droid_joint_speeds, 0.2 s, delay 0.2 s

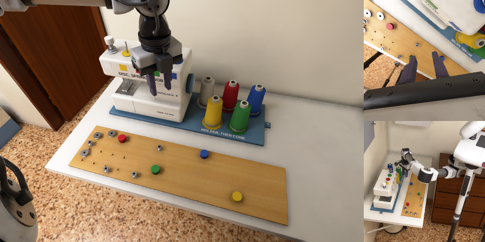R joints -73 108 87 120 -106 -84 -113, 643 84 231, 0 1 -100, 92 -39 0, 33. Torso joints 655. Base. Camera 324 -201 588, 54 37 -76, 55 -83 -1

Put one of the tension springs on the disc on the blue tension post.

[0.01, -0.23, 0.51, 0.24, 0.51, 0.28, -0.39, 0.74, -0.002, 0.000, 0.000, 0.00]
